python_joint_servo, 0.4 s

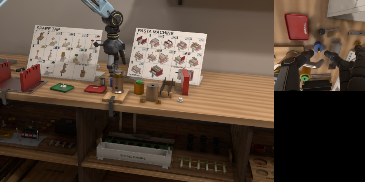R joints 19 50 -14 82 18 46 -41, 780 -365 92, 10 0 -100, 99 3 10, 33, tips 0 -30 176, 30 114 165, 0 27 178, -30 113 166. Torso joints 557. Camera -794 -851 600, 91 21 -35, 23 -97 3
arm.servo_j([0.335, 0.865, -0.239, 1.424, 0.314, 0.803, -0.721])
arm.gripper.move(0.033)
arm.move_thumb(0.000, -0.030, 0.176)
arm.move_index(0.030, 0.114, 0.165)
arm.move_middle(0.000, 0.027, 0.178)
arm.move_ring(-0.030, 0.113, 0.166)
torso.move(0.557)

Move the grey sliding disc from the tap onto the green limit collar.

arm.servo_j([0.359, 0.769, -0.257, 1.470, 0.281, 0.871, -0.741])
arm.gripper.move(0.038)
arm.move_thumb(0.000, -0.032, 0.176)
arm.move_index(0.030, 0.124, 0.158)
arm.move_middle(0.000, 0.029, 0.178)
arm.move_ring(-0.030, 0.124, 0.157)
